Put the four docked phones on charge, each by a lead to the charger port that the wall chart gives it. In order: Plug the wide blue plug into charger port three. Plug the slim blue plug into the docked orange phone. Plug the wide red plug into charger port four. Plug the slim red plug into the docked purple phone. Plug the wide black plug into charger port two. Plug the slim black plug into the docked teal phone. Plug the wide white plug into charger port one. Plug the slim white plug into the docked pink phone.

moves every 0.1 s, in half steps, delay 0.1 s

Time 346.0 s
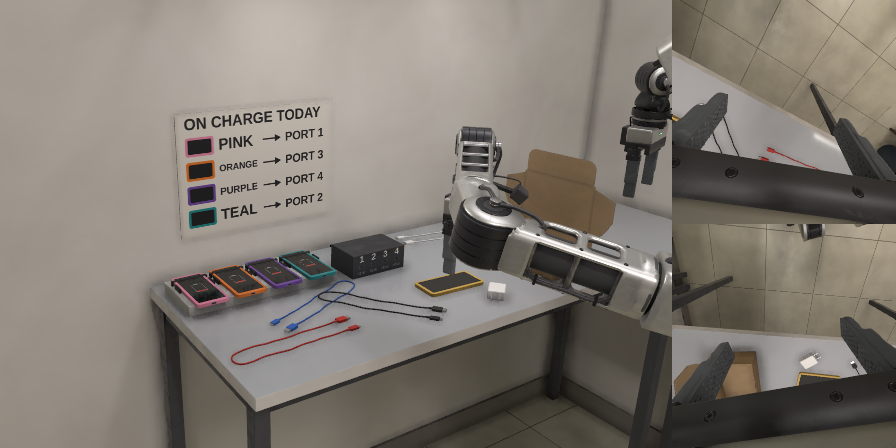C520 R650599584500600500437500422110e722552584 L558623543500600500437500422110e549582473

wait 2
L504502501501498496500
L511504506503494492500
L518504509506490489500
L525506513508486484500
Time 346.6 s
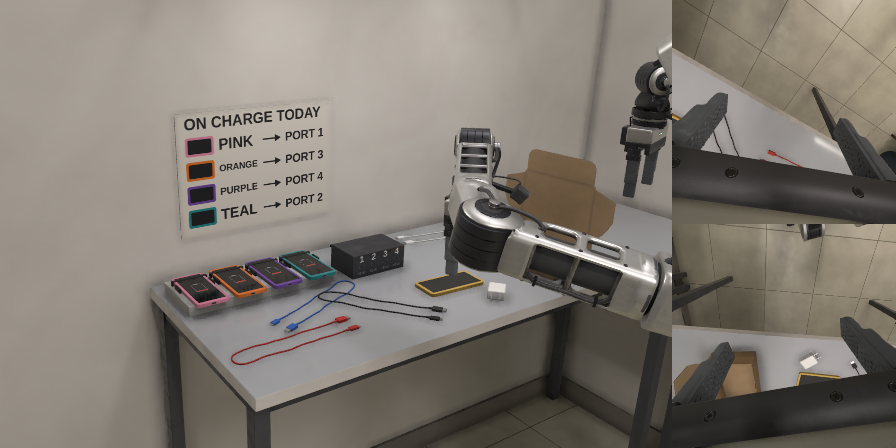C520 R650599584500600500437500422110e722553584 L559623543503600501439502421110e549583473

L531506515510480478500e496510494
L538504518510476472500e495510490
L544500520510472465500e495514492
L549496524510468459500e493520489
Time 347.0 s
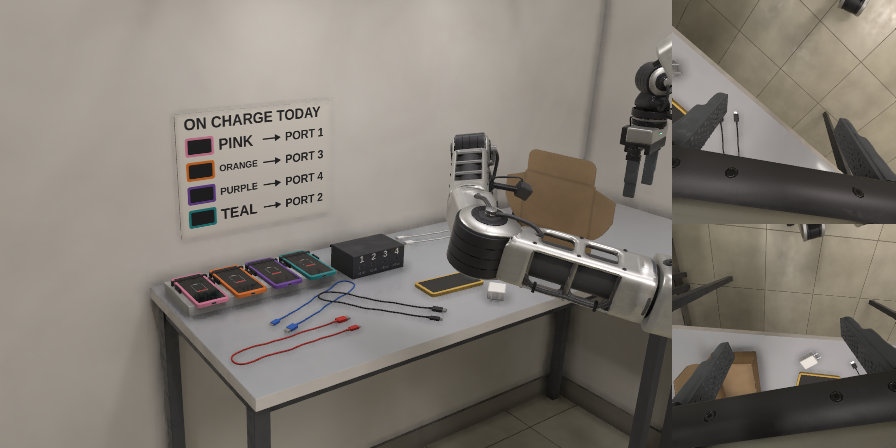C520 R650599584500600500437500422110e722553584 L566624547518598509452517414110e548585471

L552490527510462455500e493520489
L555480530506458449500e494524487
L555470530502454441500e493530485
L550460533500450434500e492530480
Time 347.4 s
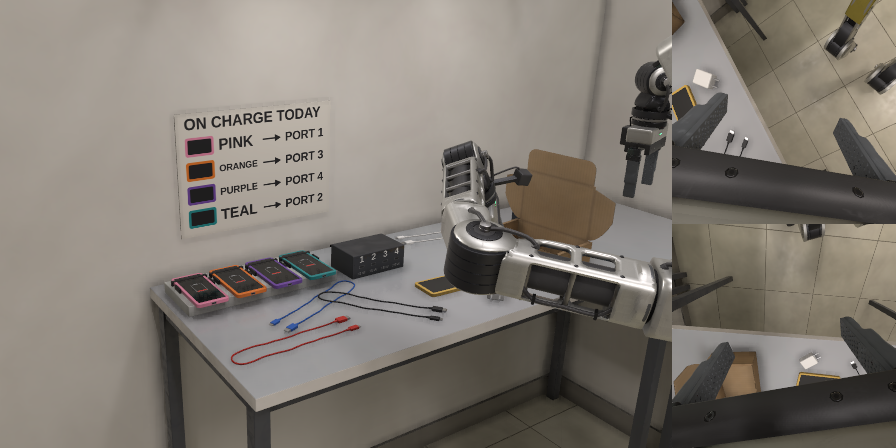C520 R650599584500600500437500422110e722553584 L577622552544586524487533406110e547590469

L541450534496448428500e493530478
L532438535489448419500e495534483
L519428535482446413500e495534479
L501422532478446407500e495534473
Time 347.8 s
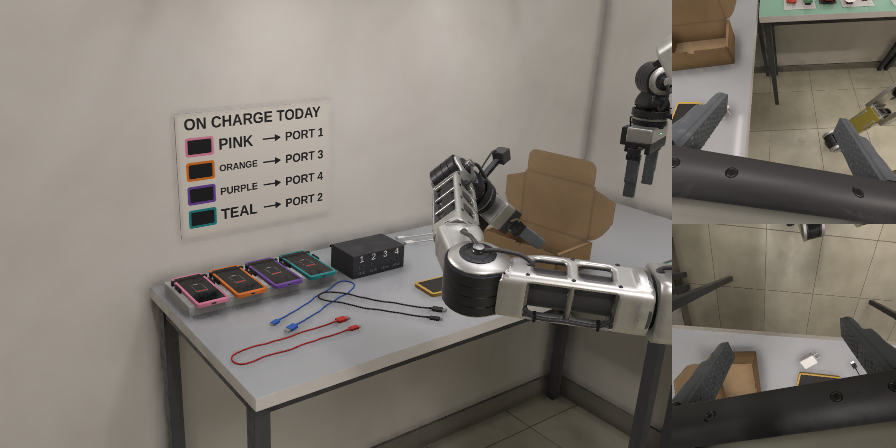C520 R650599584500600500437500422110e722553584 L587609561573551547545516412110e546596465

L482418532475448399500
L459420530469452391500
L437426526465456383500
L415434523463460378500
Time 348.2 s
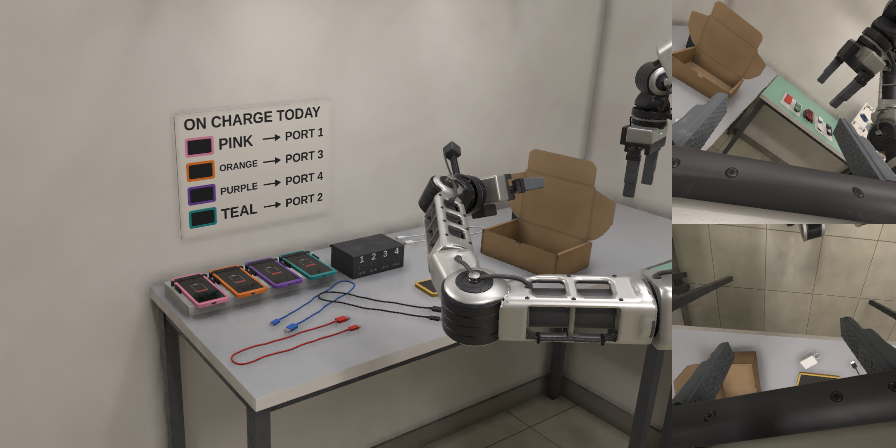C520 R650599584500600500437500422110e722552584 L581592568572505570563453439110e545604460

L396450518463464374500
L379470512463468368500
L369492504464472364500
L363518495469476361500
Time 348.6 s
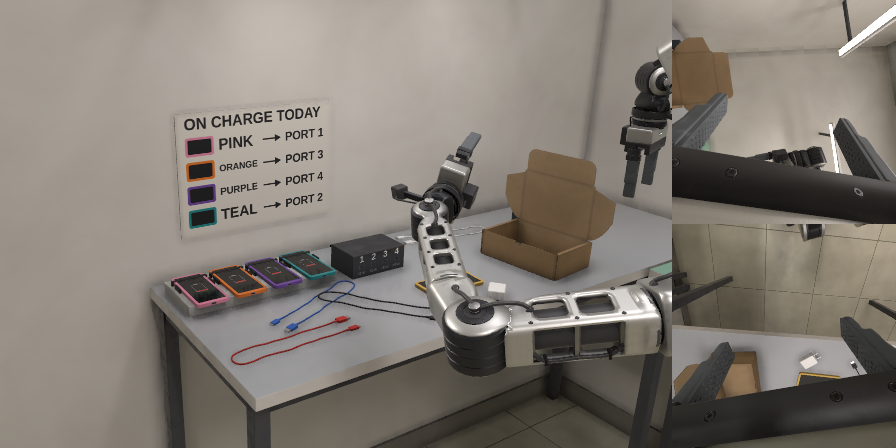C520 R650599584500600500437500422110e722552584 L558583571537473589499404471110e545611453

L362542487472478358500
L368568478475478357500
L379590469479478358500
L395610460483478358500e512530468
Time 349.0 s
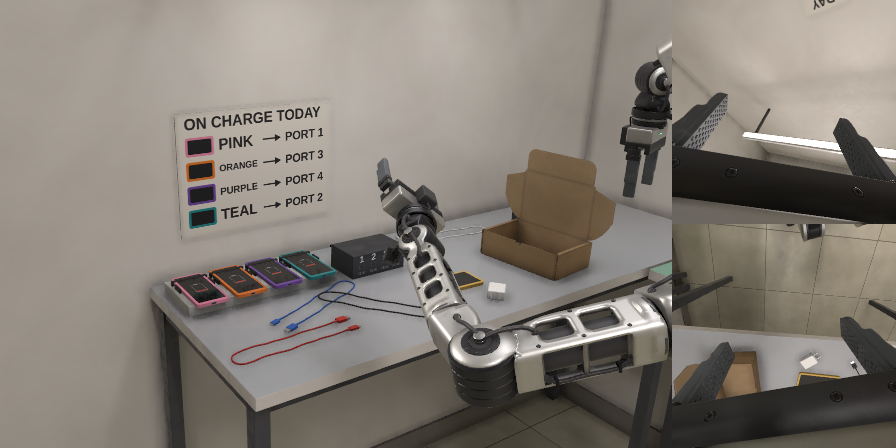C520 R650599584500600500437500422110e722552584 L528594567491478597416449481110e547618445

L417622453484476360500e512526466
L439630446486472363500e513522464
L455634435485468369500e511512464
L463628419483460381500e509500458
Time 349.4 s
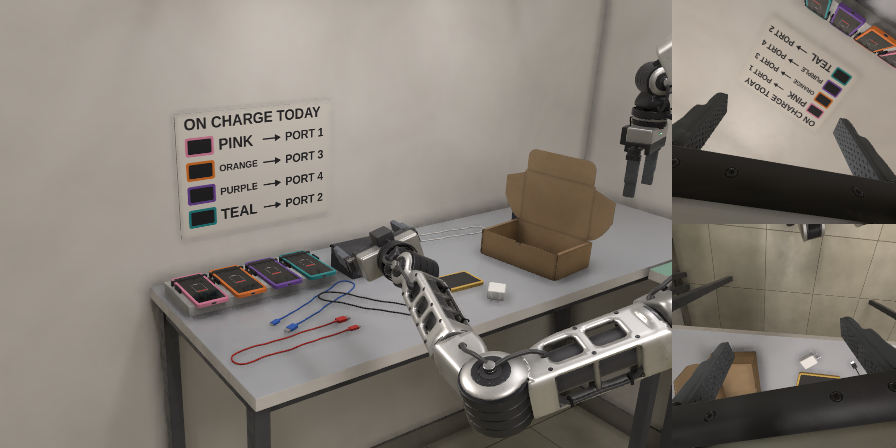C520 R650599584500600500437500422110e722553584 L513617558468509594412533467110e549623437

L461612397478452396500e507486451
L456594374475446410500e504470446
L459576355473440420500e506460443
L472562348473436428500e510462444
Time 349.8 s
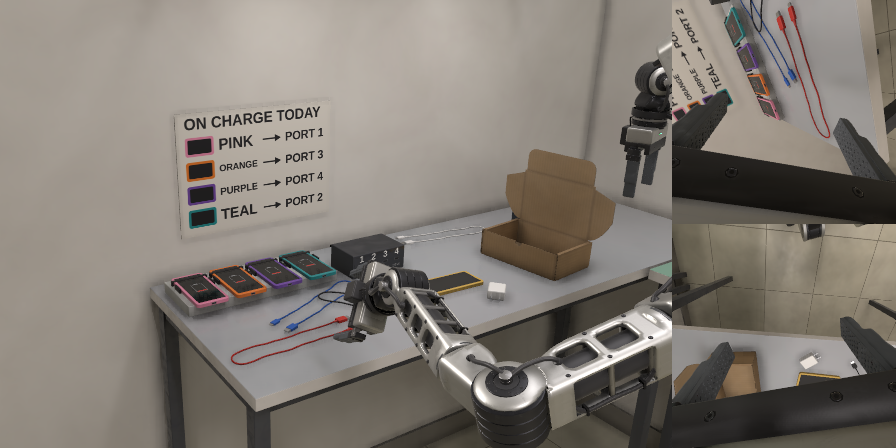C520 R650599584500600500437500422110e722552584 L503644532461556573485574435110e551620427

L487550348474436435500e513462447
L500538353476436442500e513460452
L510528361476438449500
L518520368478440454500
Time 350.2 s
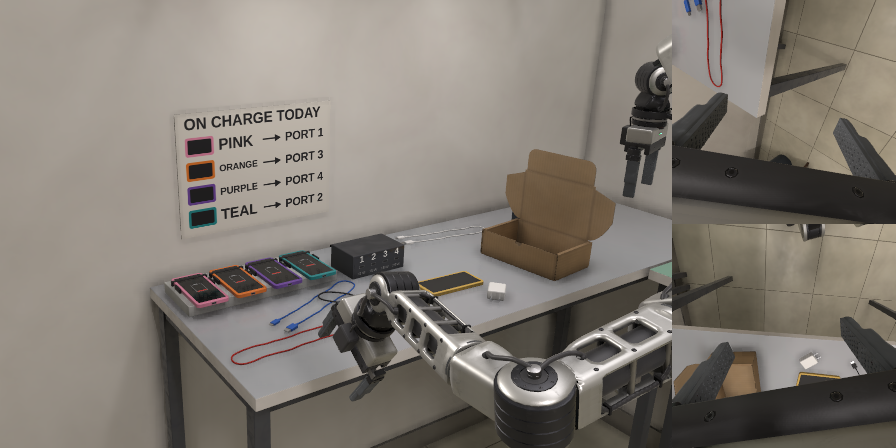C520 R650599584500600500437500422110e722552584 L501654499467585541551553432110e554612415

L524510379481442459500
L529504391481446463500
L531500403482452468500
L530496415482458474500
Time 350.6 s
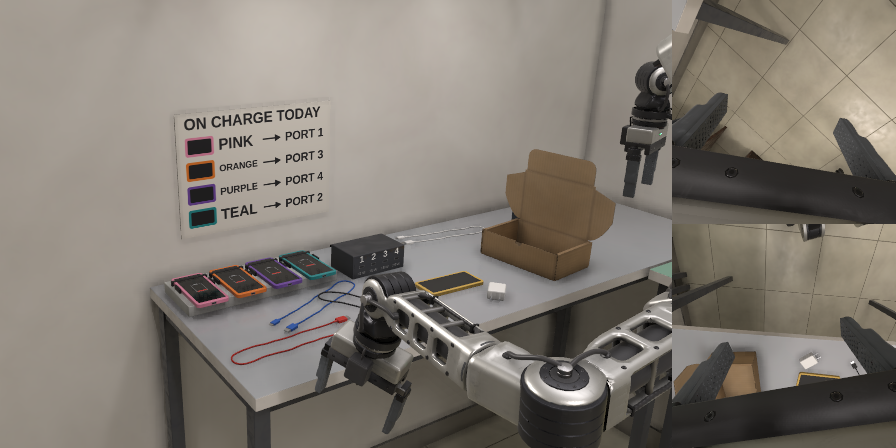C520 R650599584500600500437500422110e722553584 L507656474482597517587524457110e558607406

L530494428485464477500
L527492442487470483500
L523494453490476486500
L519494464491482488500
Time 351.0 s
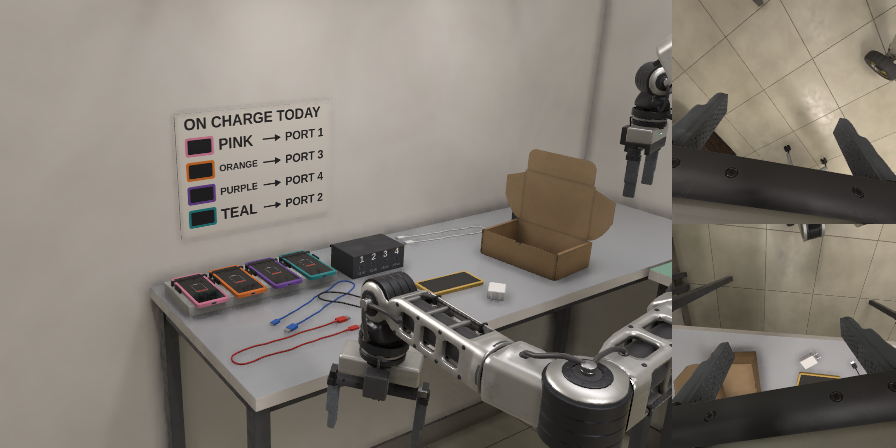C520 R650599584500600500437500422110e722552584 L513655459495600504598506480110e561603401

L513496475495486492500
L507498488497492497500
L502500494
L501500498498500499500
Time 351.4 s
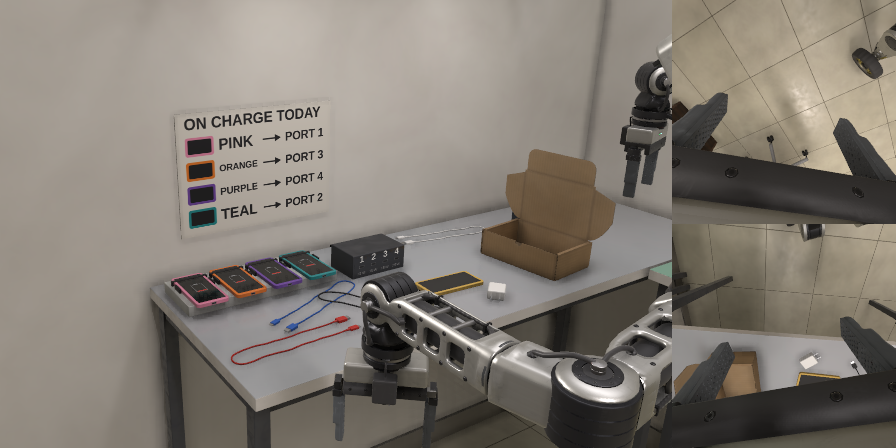C520 R650599584500600500437500422110e722552584 L516654454500600501599500488110e563602399

hold
hold
hold
B507500493
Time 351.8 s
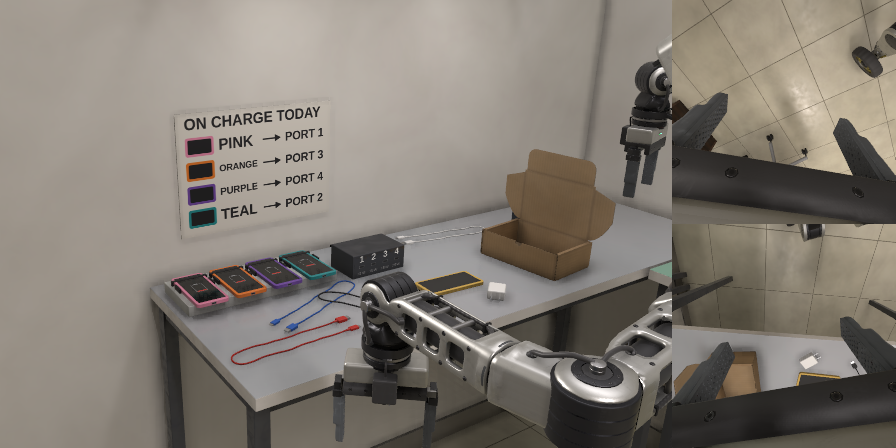C520 R650599584500600500437500422110e722552584 L516654454500600500599500488110e563602399

B518500482
B531499470
L496502505 B542498459
R501502503 B551498449
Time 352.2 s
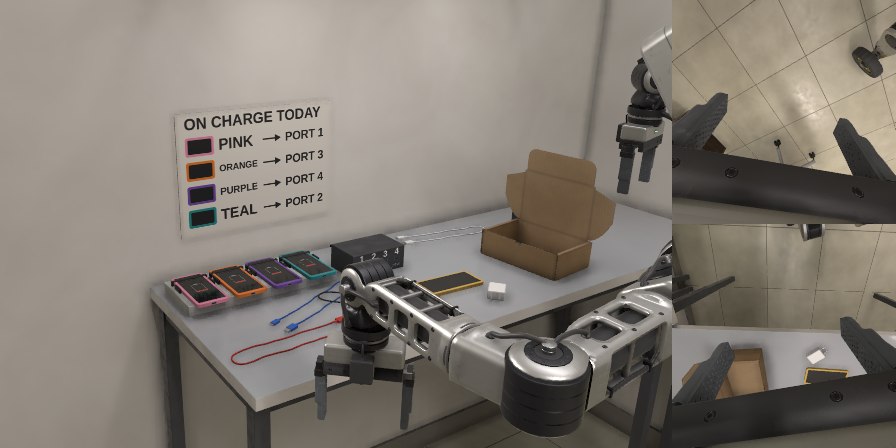C520 R650599591500600500432500426110e721553586 L507654470500600500598500482110e553602409

L499500504 B557497442
B562497438
L501500503 B563496437
B562496438
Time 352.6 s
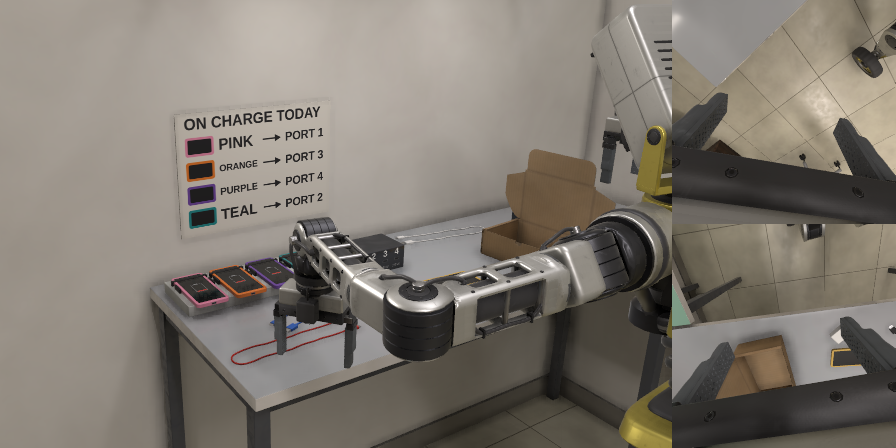C520 R651599609500600500420500439110e720553591 L488654516500600500593500464110e524602446

B558497442
B552498448
B543498456
R501498498 B532498467
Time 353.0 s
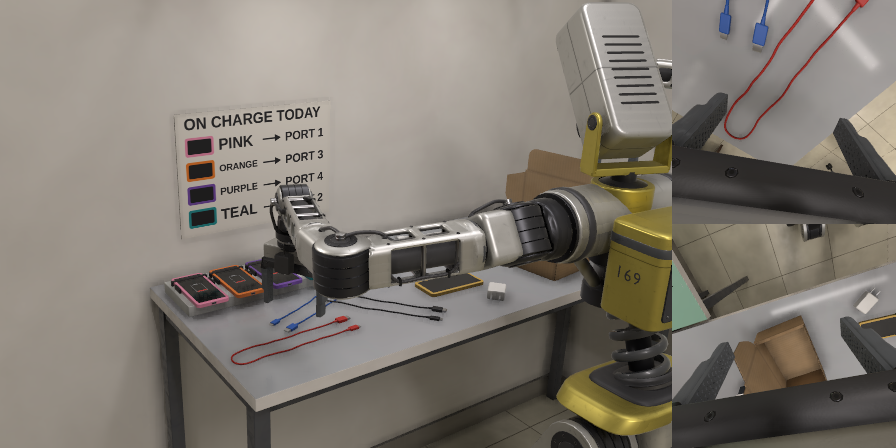C520 R654599627500600500411500454110e720553597 L479654562500600499586500449110e501602489

L501498496 B520499479
hold
R499498497 L499498496
L499498496
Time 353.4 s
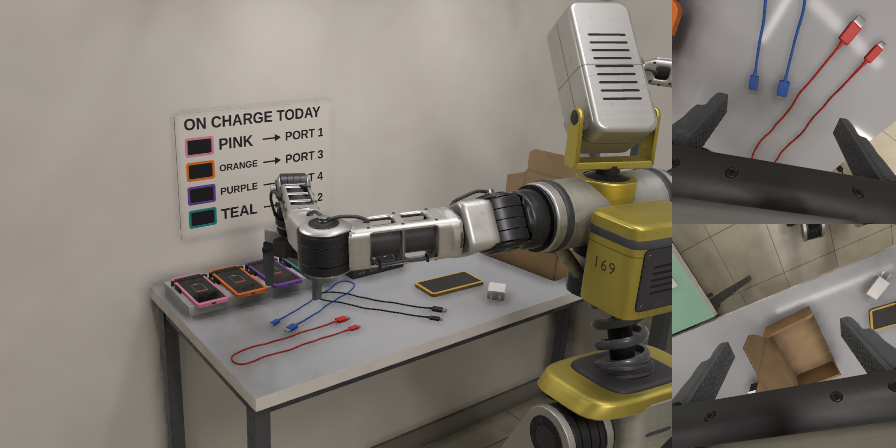C520 R656599632500600500409500458110e720553599 L477654576500600499583500445110e494602506

hold
R499502502
hold
hold
L502524507500500500465
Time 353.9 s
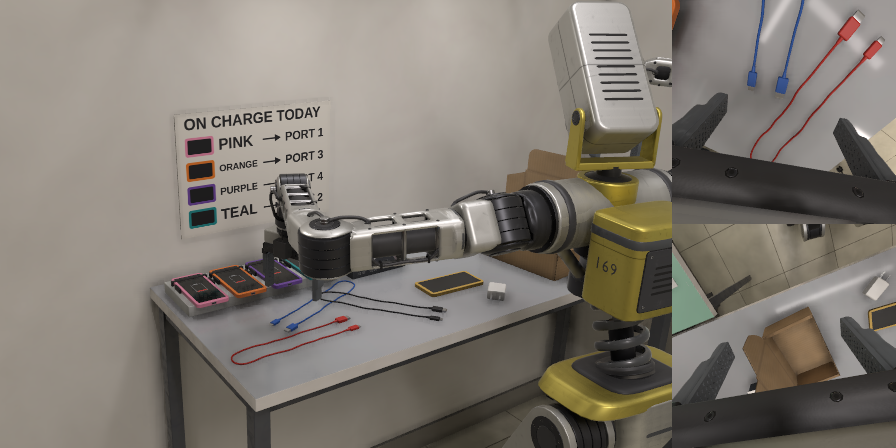C520 R656599631500600500409500458110e720553599 L477654575500600500583500445110e495602505

L502546511500500500460
L501554509500500500460
L499546502500500500460
L501528498
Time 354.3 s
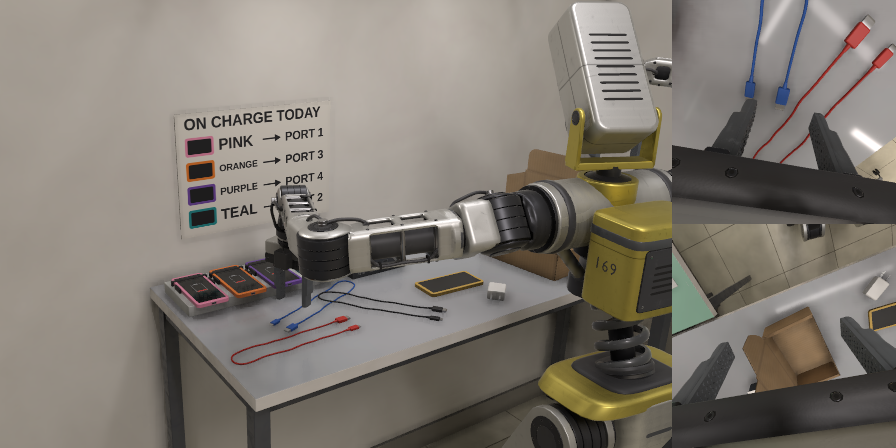C520 R656599631500600500409500458110e720553599 L478660577500600500583500445055e494604507

hold
hold
hold
hold
L497514501508498495493
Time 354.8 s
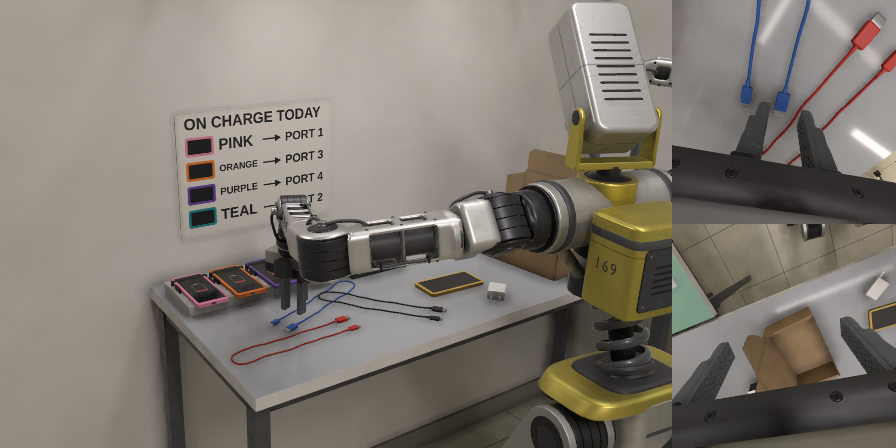C520 R656599631500600500409500458110e720553599 L478665577500600500583500445030e494604507

L497528503516498491490
L497536501514498490500
L499534502509498493500
L501528503505500498500
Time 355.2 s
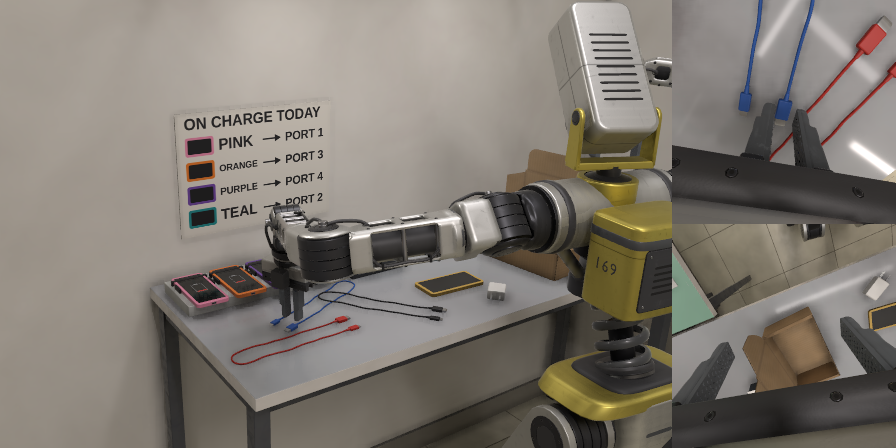C520 R656599631500600500409500458110e720553599 L477670577505600508584500446020e495604505

L501518503
hold
L500502500
L500502500500500500480
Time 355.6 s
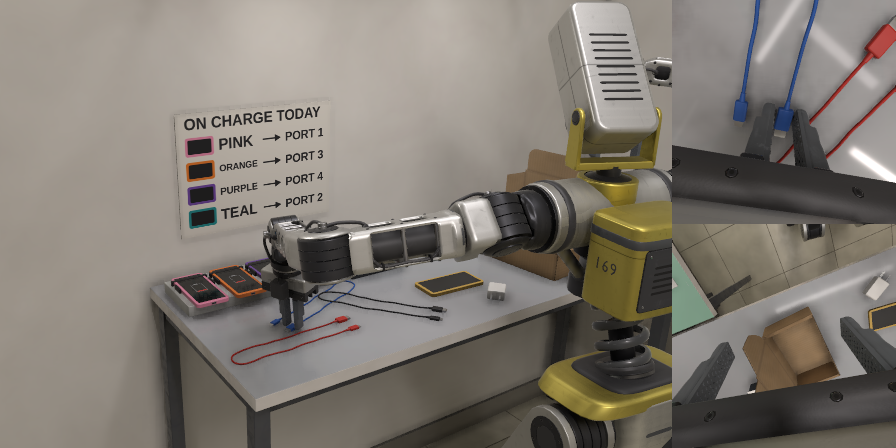C520 R656599631500600500409500458110e720553599 L478674577506599510584500446020e495605505

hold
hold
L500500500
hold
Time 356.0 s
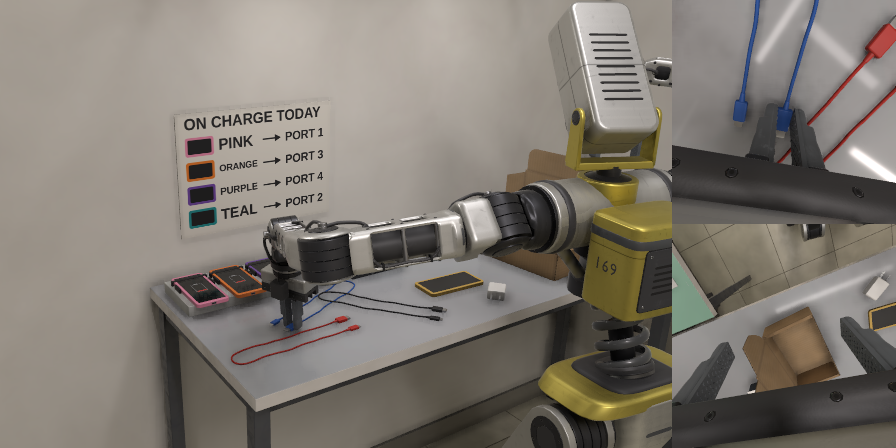C520 R656599631500600500409500458110e720553599 L478675577506599510584500446015e495605505

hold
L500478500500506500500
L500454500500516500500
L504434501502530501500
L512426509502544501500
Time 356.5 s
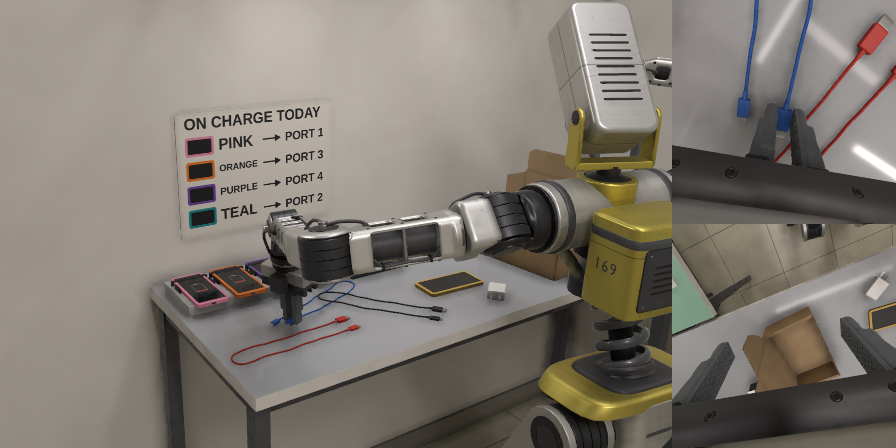C520 R656599631500600500409500458110e720553599 L477670577507599510581500441015e495604504

L532438530501552503500
L555460554501556503500
L569482569501554504500
L573496575501550504500
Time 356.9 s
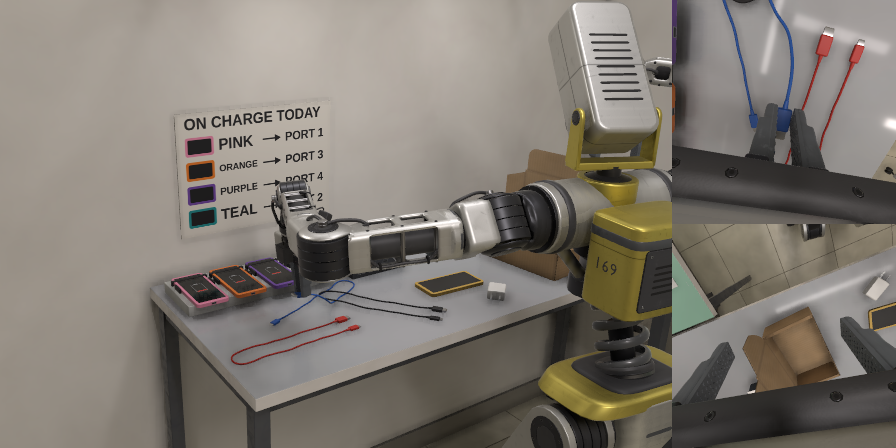C520 R656599631500600500409500458110e720553599 L484657584508599508554502416015e494605508

L575502576501548503500e496528582
L575502574501548503500e501522581
L577500575501548504500
L577502576501548504500
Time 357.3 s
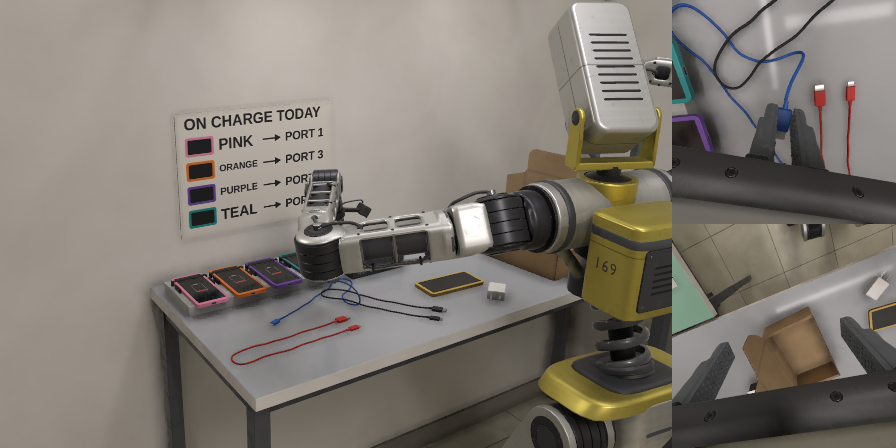C520 R656599631500600500409500458110e720552599 L498656598508599506523504403015e493611525

L575504580501548503500
L577504581501548503500
L575504580503548503500
L573504580502548505500
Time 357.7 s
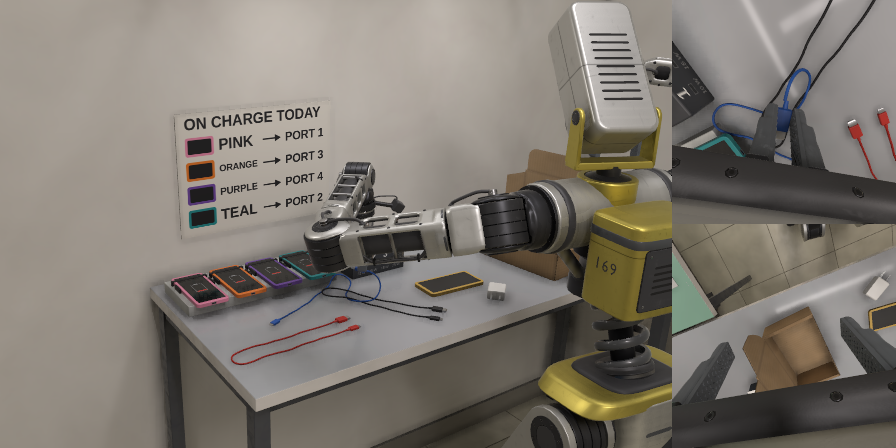C520 R656599631500600500409500458110e720552599 L515657615507600503487504401015e498616547

L572502579501548504500
L570504576501548504500e550490586
L560516570502550505500
L542530560502554505500
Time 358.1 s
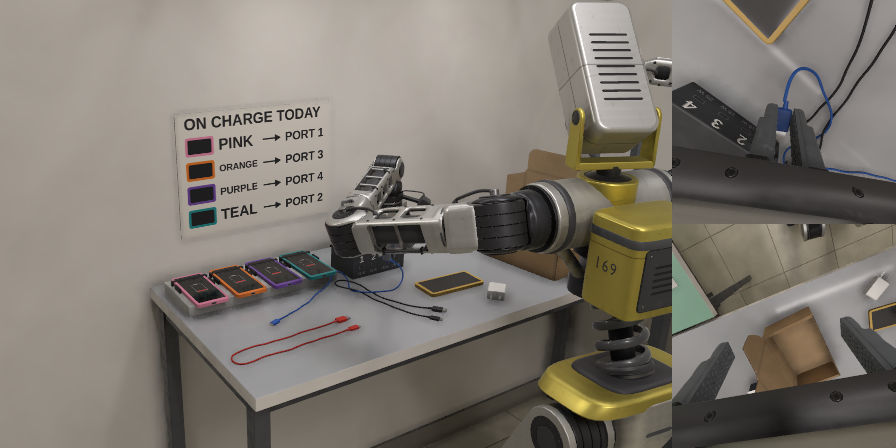C520 R656599631500600500409500458110e720552599 L533658634505600501448503415015e508616567

L519542543501550504500
L499546527501544504500
L488534521501528503500
L487518519502514501500
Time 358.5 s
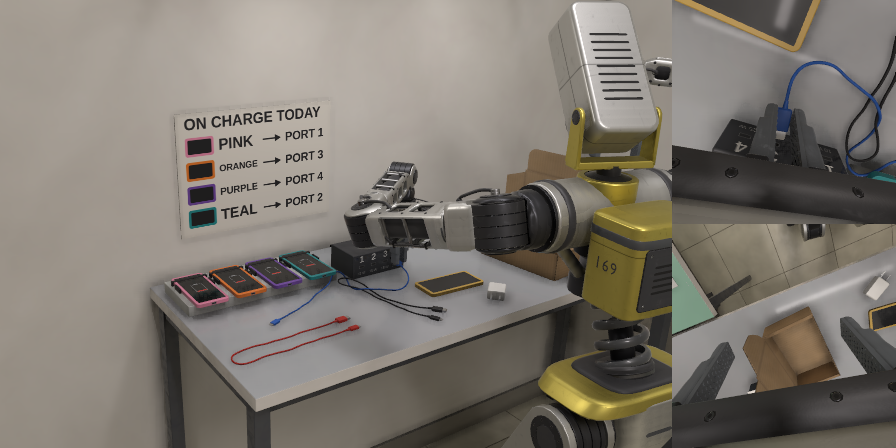C520 R656599631500600500409500458110e720552599 L538666644501600500420501440015e516617576

L491506512
hold
L499500502499500502500
L500500500
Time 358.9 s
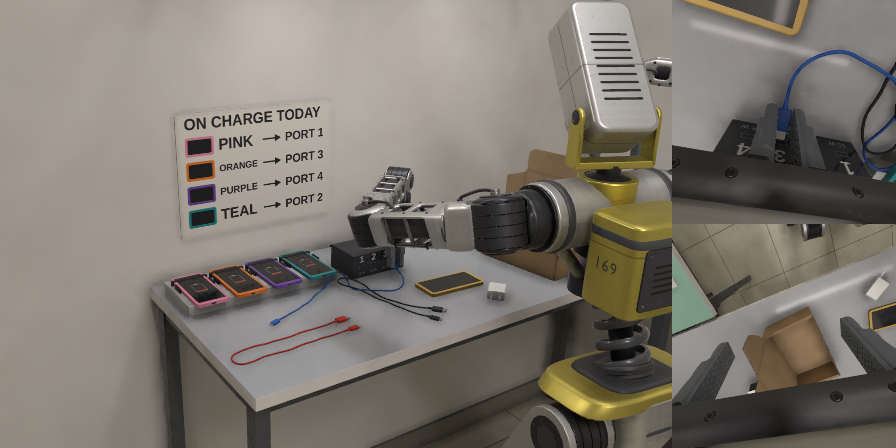C520 R656599631500600500409500458110e720552599 L537668647501600500417501445015e517617577

hold
L498500499
L494500500497500497500
L490502503494502494500
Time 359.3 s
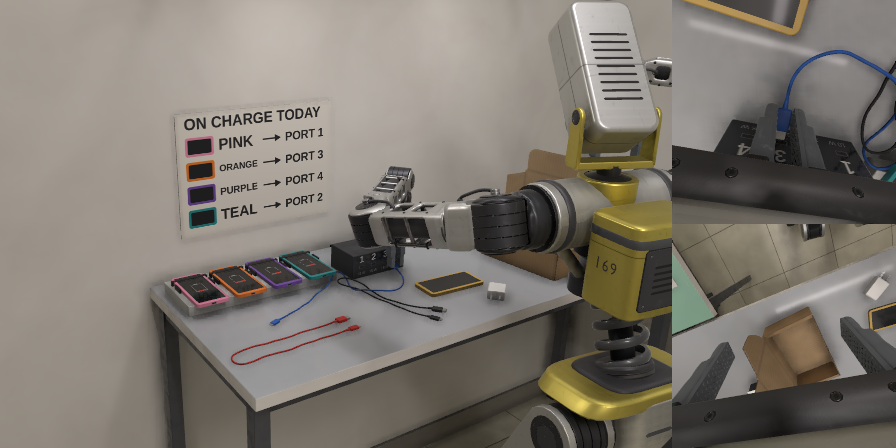C520 R656599631500600500409500458110e720552599 L537668647500600500416500445015e518617577

L490502509495502496500
L491502512
L491500514
L488498515
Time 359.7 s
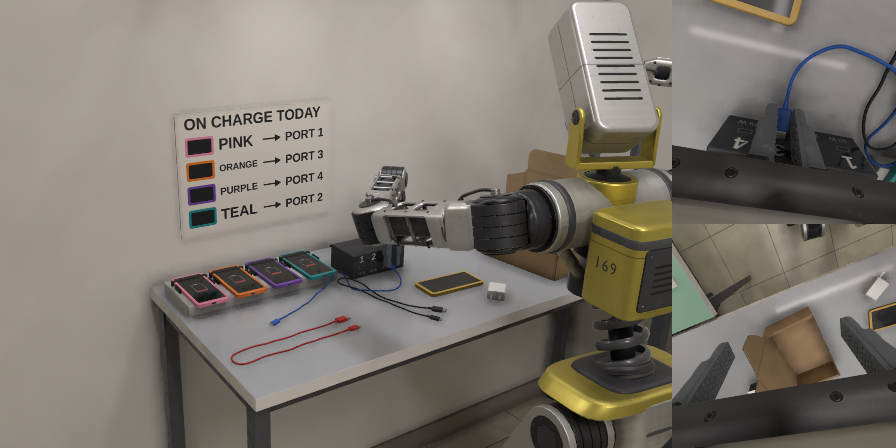C520 R656599631500600500409500458110e720552599 L535669648503600497416500446015e520616579

L487498519
L484498520
L484498520
hold
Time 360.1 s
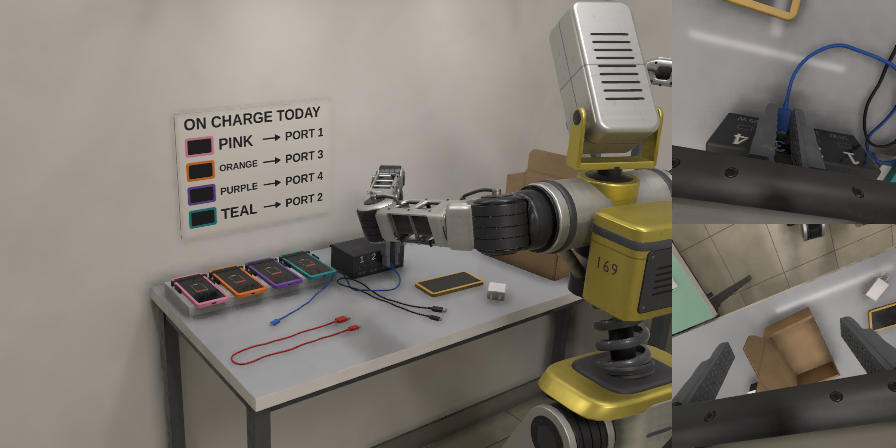C520 R656599631500600500409500458110e720552599 L534669649504600494416500446015e522615581

L488500515507498505500
hold
hold
L488500517
L487500519
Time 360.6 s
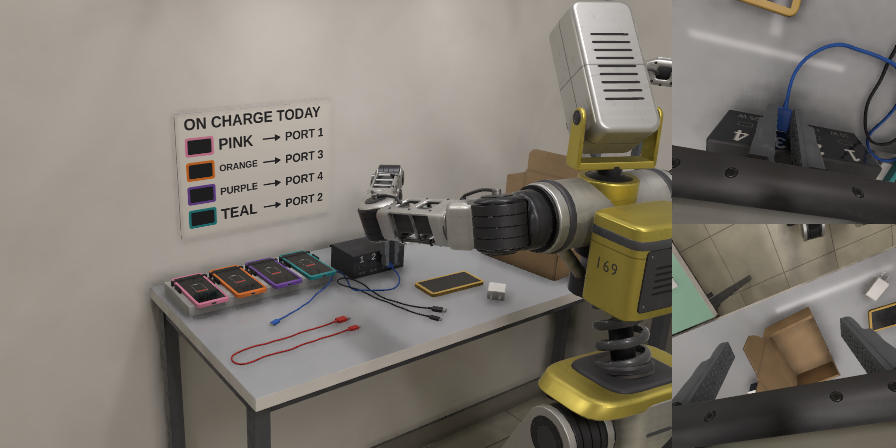C520 R656599631500600500409500458110e720552599 L533669650504600494416500446015e522615582

L486500521
hold
hold
L491502512
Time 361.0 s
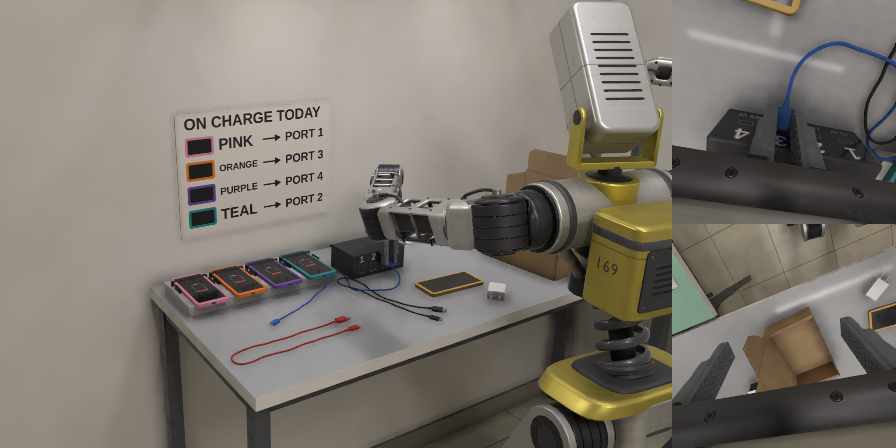C520 R656599631500600500409500458110e720552599 L533669650504600493416500446015e523615582

L494502506
L497500501
L499500497
L501500496
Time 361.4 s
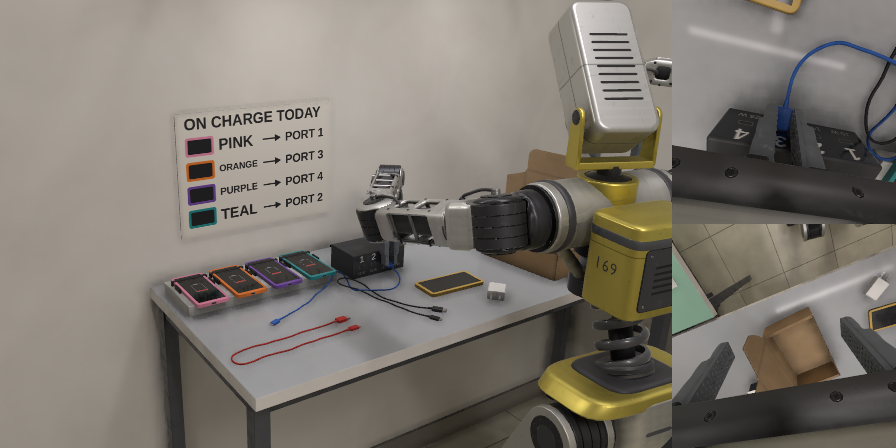C520 R656599631500600500409500458110e720552599 L533669650503600496416500446015e521615581

hold
hold
L501500496500500500515
L501500496500500500508
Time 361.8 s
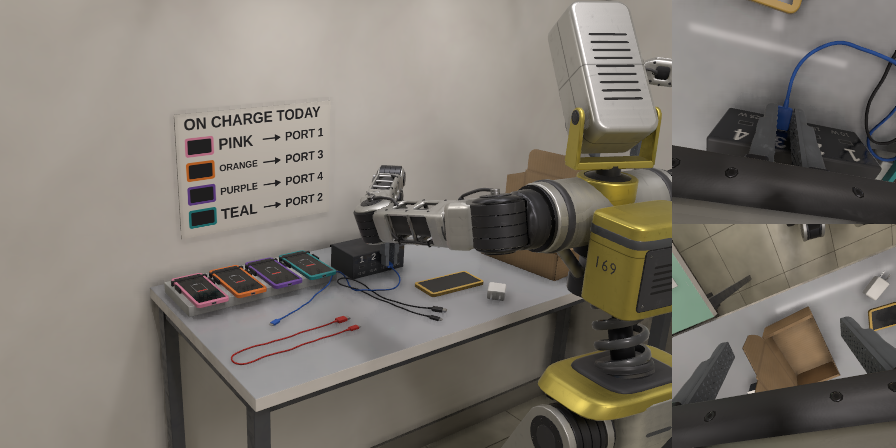C520 R656599631500600500409500458110e720552599 L533669650502600497416500446015e520616580

hold
L500500500
L500496500
L503478499498494499500
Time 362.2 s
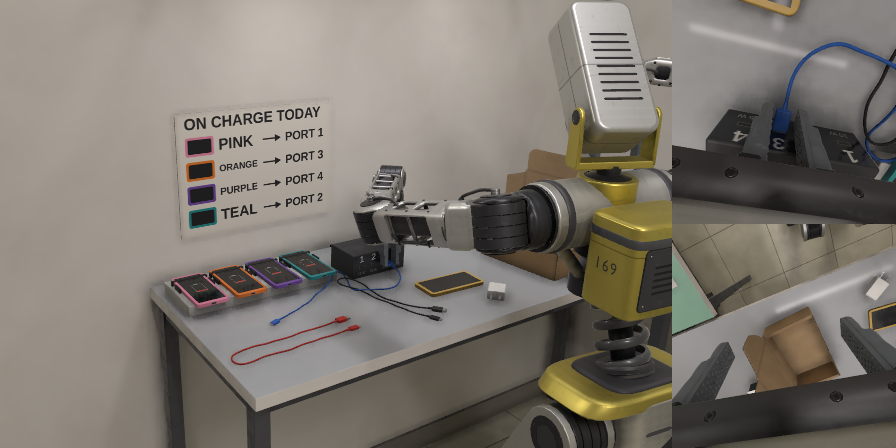C520 R656599631500600500409500458110e720552599 L533669649502600497416500446023e520616580

L501458496500484500500
L490452481500466500500e474478484
L470458459499448502500e457486465
L446476438499440502500e444504442
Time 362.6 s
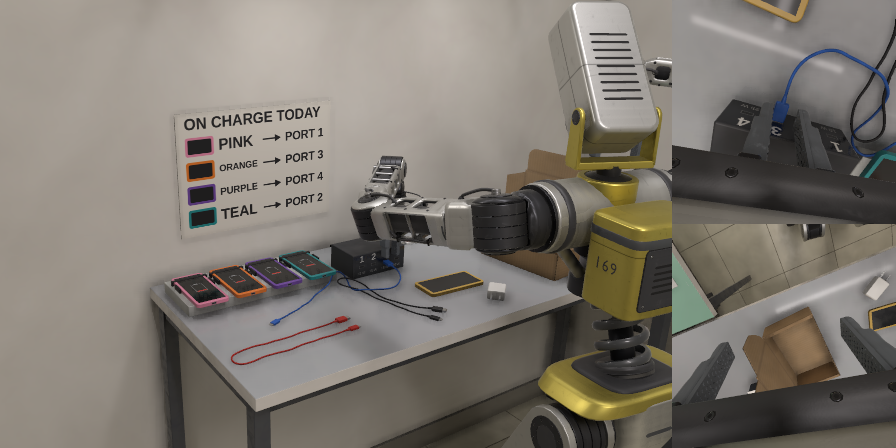C520 R656599631500600500409500458110e720553599 L533661648503600497424500435023e518613579

L425492424500436500504e437510422
L415502418500436500500e439508414
L415502418497436501497e448504413
L418504420497436501500
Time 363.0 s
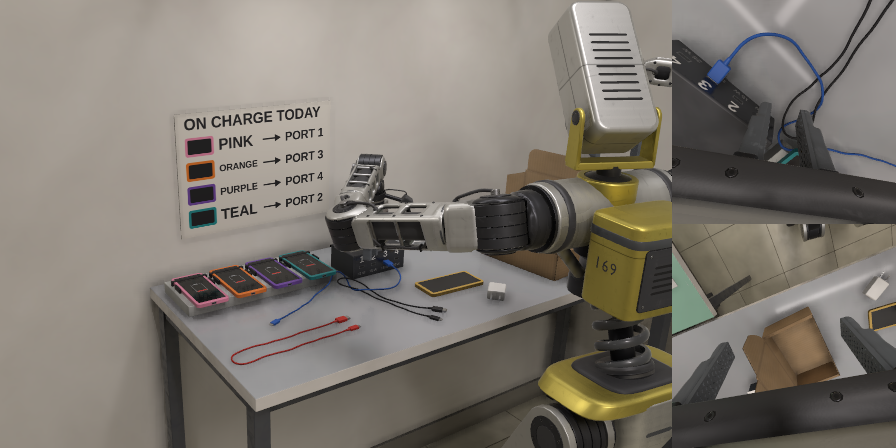C520 R656599631500600500409500458110e720552599 L520658635503600499457500410027e505614563

L420504420500436500500
L418502420499436502500
L417500419499436502500
L418500420499436502500
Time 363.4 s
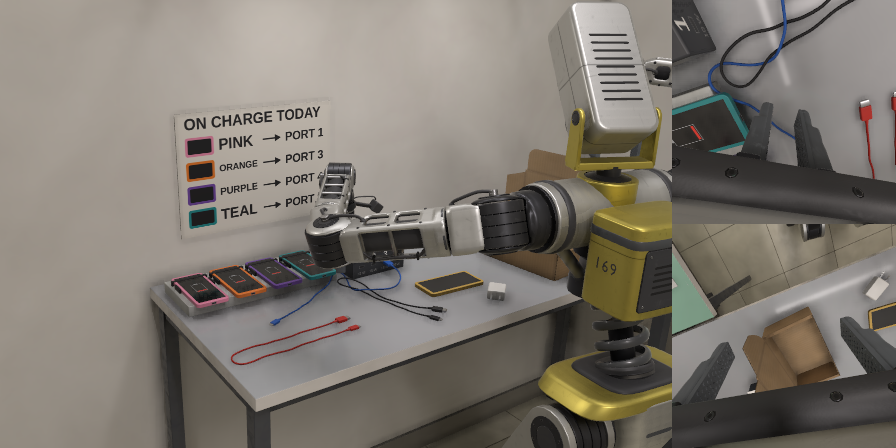C520 R656599631500600500409500458110e720553599 L502659617502600500504499400024e496614544

L420500420499436502505
L420500420499438502500
L418500422499438502500
L421504425500440500500e496472439
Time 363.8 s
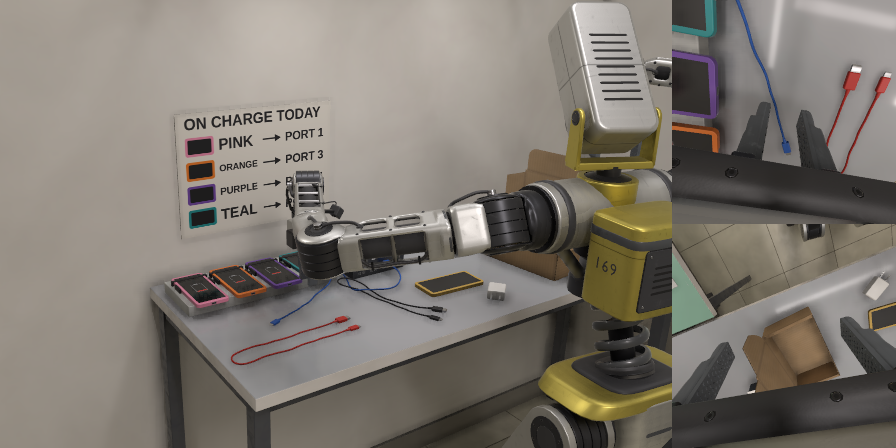C520 R656599631500600500409500458110e720553599 L482659597501600500555500417029e493611526

L429510432500446500500e500476447
L454524456499466502500
L481536481499486502500
L495528496500496500503
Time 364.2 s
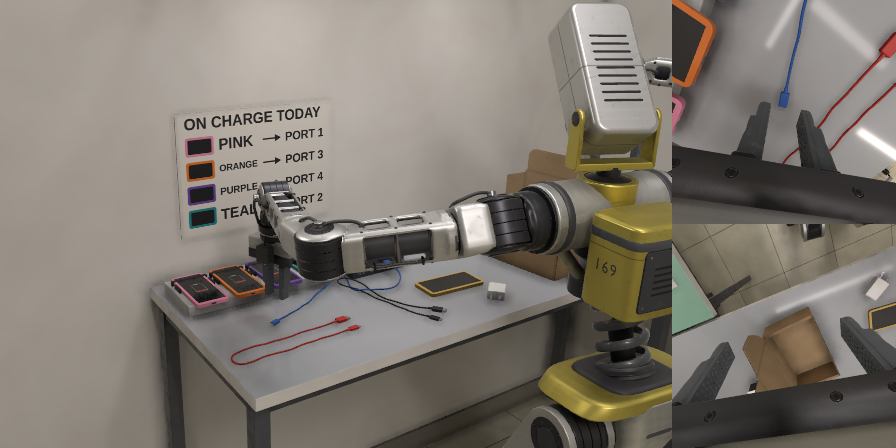C520 R656599631500600500409500458110e720553599 L468661584500600500582500443029e493607516

hold
L500500500500500500495
hold
hold
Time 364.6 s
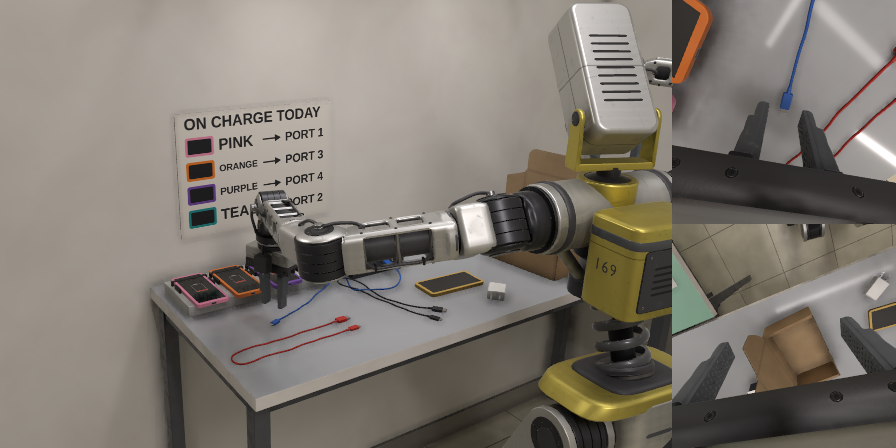C520 R656599631500600500409500458110e720553599 L467665583500600500583500445027e493608515

hold
hold
L504520499
L507538498
L504542499
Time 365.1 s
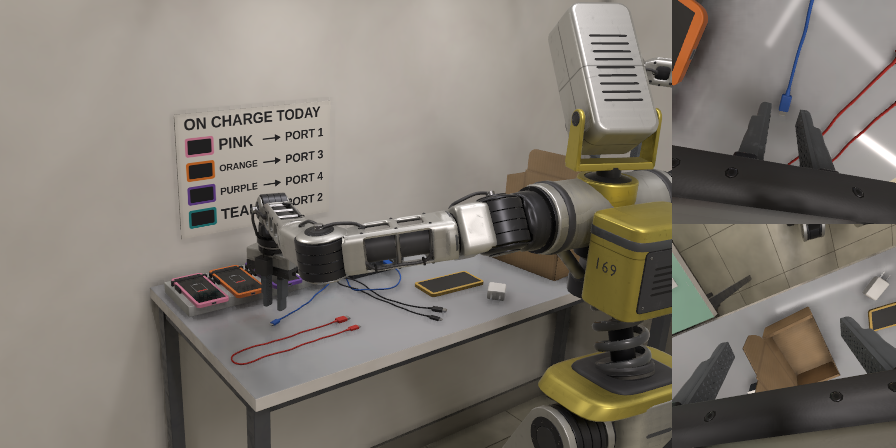C520 R656599631500600500409500458110e720553599 L468668583500600500583500445027e493608515

L503538499
L503530499
L503520499
hold
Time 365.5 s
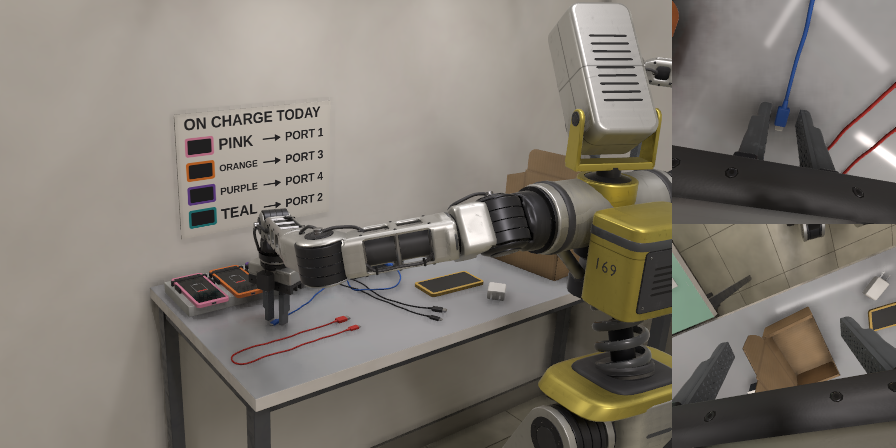C520 R656599631500600500409500458110e720553599 L468675583500600500583500445027e494610515

L500502500
L500500500500500500473
hold
hold
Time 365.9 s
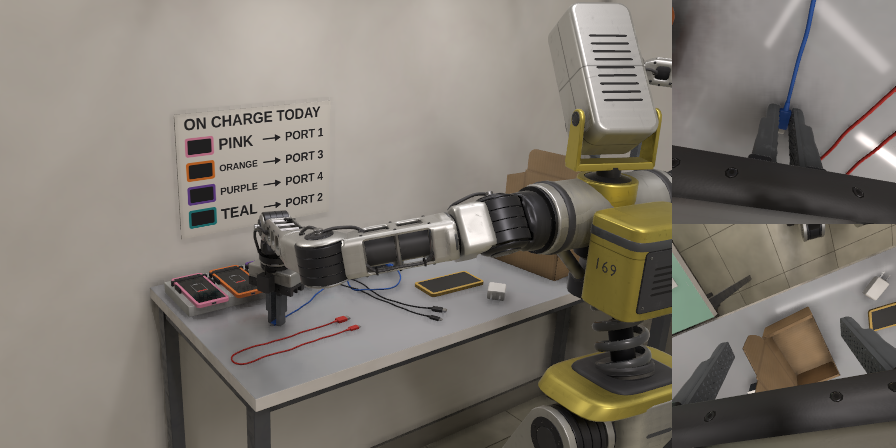C520 R656599631500600500409500458110e720553599 L469676583500600500583500445011e494611515

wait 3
L500486500500508500500
L500472500500518500500
L499462502500534500500
L499460502500550500500
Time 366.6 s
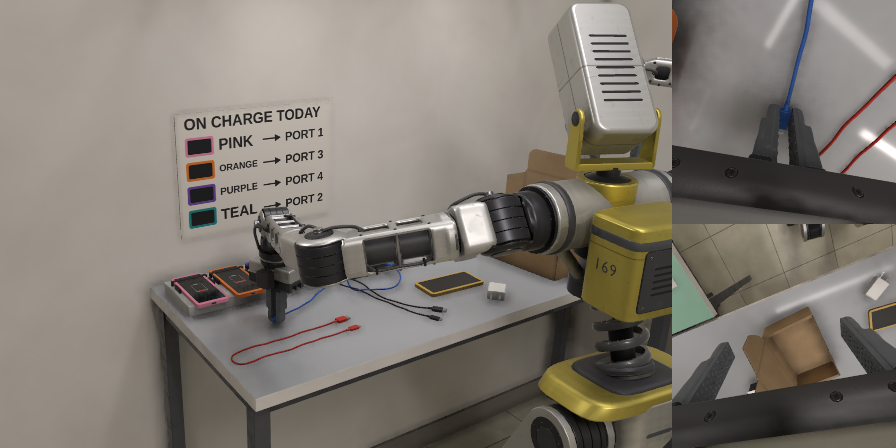C520 R656599631500600500409500458110e720553599 L469673583500600500580500439011e494610515

L497456501500560500500
L497456503500564500500
L496460505497564501500
L494466511499564502500
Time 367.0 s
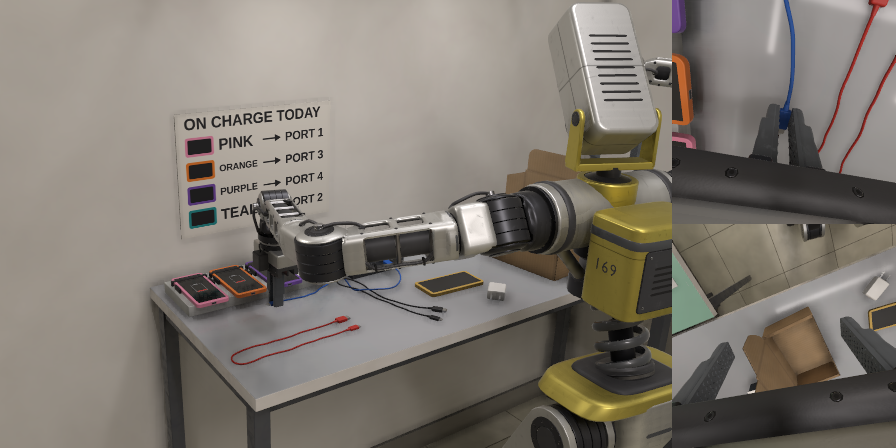C520 R656599631500600500409500458110e720553599 L468663583500600500547500412011e493608515

L489478519500564500500
L484490528500562500500
L478502530500562500500
L477512528500564500500
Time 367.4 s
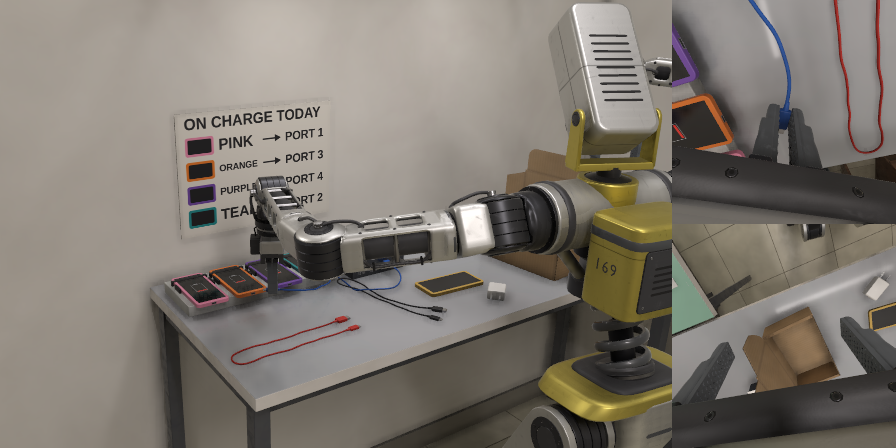C520 R656599631500600500409500458110e720553599 L466658586500600500507500400011e493608520

L484520522500564500500
L489524519499564502500e503504522
L491526514499564502500e502504518
L492528510500564500500e502504513
